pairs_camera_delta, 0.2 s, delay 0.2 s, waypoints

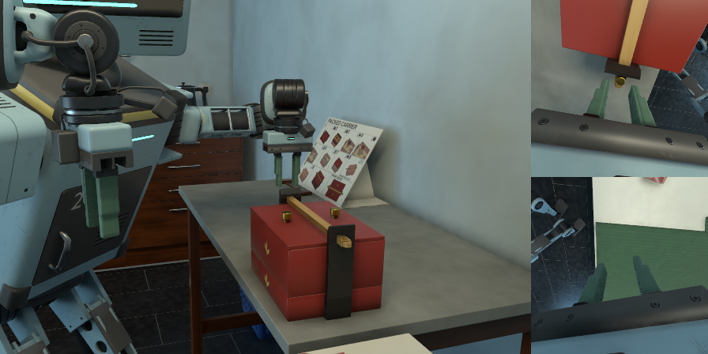R -198 54 608, 0 98 22, 59 17 -79, 41. L 52 9 1220, -1 98 22, -96 6 -27, 30. Base. Camera 479, 1 -98 -22

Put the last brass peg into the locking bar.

R: position x=-1 y=-1 z=+1 rotation rx=-0.1 ry=-0.3 rz=+0.3 | L: position x=+5 y=-23 z=+50 rotation rx=+0.4 ry=-0.2 rz=+0.3 | base forward=+0 left=-1 turn_left=+0.0
